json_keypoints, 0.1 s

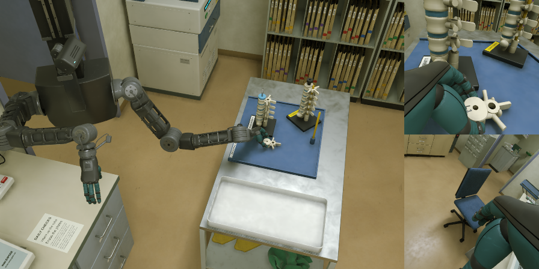R 592 72 326, 3 2 -100, 99 -12 3, 96, tips 15 -12 123, 21 106 124, 4 106 125, -13 107 122. L 252 882 30, 22 58 -78, 94 -35 0, 37, tips 15 -19 124, 24 -71 125, 6 -71 125, -10 -40 62. Base. Camera 1598 290 1604, -68 13 -72, 21 98 -2
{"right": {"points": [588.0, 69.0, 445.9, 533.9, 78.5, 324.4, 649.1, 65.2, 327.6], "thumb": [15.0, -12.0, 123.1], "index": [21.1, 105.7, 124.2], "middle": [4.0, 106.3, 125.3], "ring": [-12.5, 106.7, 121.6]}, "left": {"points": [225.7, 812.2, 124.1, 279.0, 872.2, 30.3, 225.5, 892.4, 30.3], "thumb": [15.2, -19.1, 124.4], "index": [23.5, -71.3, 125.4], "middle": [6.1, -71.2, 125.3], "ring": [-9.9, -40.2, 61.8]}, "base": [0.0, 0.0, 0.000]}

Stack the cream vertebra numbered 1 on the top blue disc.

{"right": {"points": [587.9, 68.8, 446.0, 533.9, 78.3, 324.5, 649.1, 65.0, 327.7], "thumb": [14.9, -12.0, 123.1]}, "left": {"points": [225.7, 812.2, 125.2, 272.2, 874.8, 31.5, 232.2, 889.9, 31.4], "thumb": [16.2, -34.8, 121.5], "index": [22.5, -62.6, 123.7], "middle": [6.1, -63.5, 123.3], "ring": [-9.9, -40.2, 59.4]}}
